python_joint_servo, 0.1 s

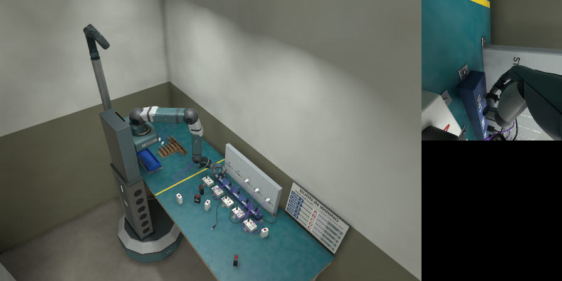R joints 47 77 103 -61 -60, 427 -426 45, -1 -75 -66, 100 -6 5, 4, tips 16 33 107, 18 59 110, 6 45 62. Torso joints 819. Base. Camera -580 -1473 1617, 49 58 -65, 77 -64 1
arm.servo_j([0.821, 1.341, 1.806, -1.057, -1.046])
arm.gripper.move(0.004)
arm.move_thumb(0.016, 0.033, 0.107)
arm.move_index(0.018, 0.059, 0.110)
arm.move_middle(0.006, 0.045, 0.062)
torso.move(0.819)
base.move(0.000, 0.000, 0.000)

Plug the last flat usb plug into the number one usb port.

arm.servo_j([0.821, 1.350, 1.804, -1.058, -1.047])
arm.gripper.move(0.000)
arm.move_thumb(0.021, 0.060, 0.088)
arm.move_index(0.025, 0.032, 0.086)
